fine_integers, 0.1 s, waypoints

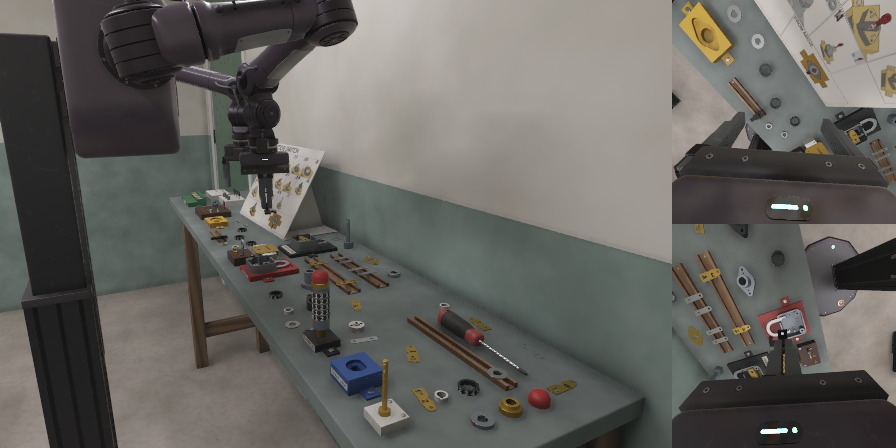R 331 17 180, 0 -1 -100, -97 24 0, 2. L 380 365 170, 0 0 -100, 77 -64 0, 110. Base. Camera 1 -1018 411, 43 87 -26, 89 -45 -1
33064,1708,18027,19286,-24741,98,224,37983,36529,16997,28433,13247,18,11000,0,0,0

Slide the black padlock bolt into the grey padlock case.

33142,5709,18173,20122,-24114,-42,0,37994,36426,17063,28513,13168,-78,11000,18,-27,-7
